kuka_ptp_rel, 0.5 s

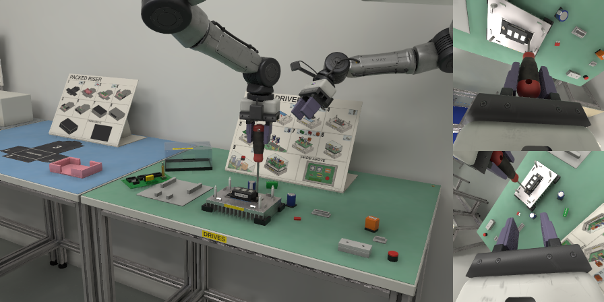R joints 36 32 -68 95 -99 50 -34, 428 -24 1107, -6 72 -69, 96 -14 -23, 42. L joints 63 35 -110 105 57 -65 -146, 388 151 1062, -1 1 -100, -74 -68 0, 33. Torso joints 691. Base. Camera -542 782 1349, 83 -48 -28, -49 -87 1

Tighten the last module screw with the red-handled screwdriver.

L: PTP_REL {A1 0.98, A2 -0.15, A3 -1.18, A4 0.29, A5 0.15, A6 0.65, A7 -6.33}
L: GRIP(19.8)
